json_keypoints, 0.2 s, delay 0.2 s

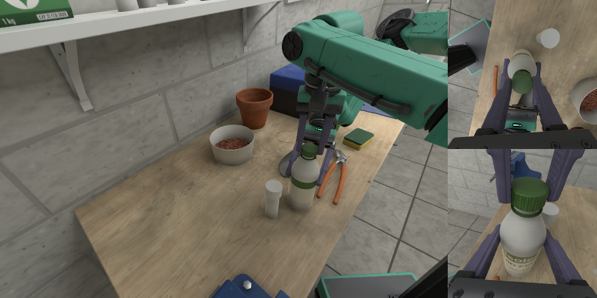R 420 -149 111, 47 75 -47, 84 -54 -1, 63. L 417 -155 196, 0 0 -100, 93 -36 0, 34. Camera 594 224 500, 4 -79 -61, -100 1 -8
{"right": {"points": [363.2, -238.3, 167.3, 385.2, -126.4, 111.4, 455.1, -171.3, 110.9]}, "left": {"points": [417.3, -155.1, 316.0, 442.3, -164.7, 196.0, 391.8, -145.4, 196.1]}}

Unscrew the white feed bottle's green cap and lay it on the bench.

{"right": {"points": [362.4, -238.8, 166.7, 387.2, -128.8, 110.4, 452.1, -170.8, 110.1]}, "left": {"points": [417.1, -154.7, 319.8, 426.7, -153.8, 199.8, 406.8, -155.7, 199.9]}}
